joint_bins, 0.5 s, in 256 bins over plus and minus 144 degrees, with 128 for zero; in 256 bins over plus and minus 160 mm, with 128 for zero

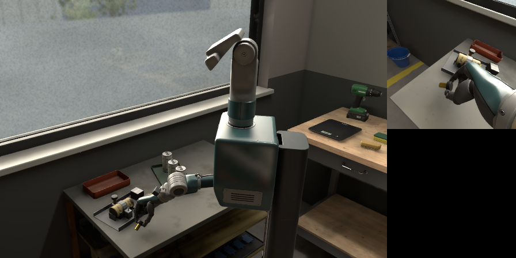R joints -21 33 -7 117 8 -47 59, 420 -214 866, 21 33 -92, 91 -42 5, 11, tips 15 29 124, 15 66 125, 7 45 63, -10 42 56, -22 41 51. Torso joints 833. Base. Camera 31 973 1800, 14 -91 -39, -99 -16 1

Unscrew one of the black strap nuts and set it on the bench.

139 127 117 129 116 107 119 0 128 128 128 128 128 128 128 128 128 128 128 128 128 128 128 128 128 128 128
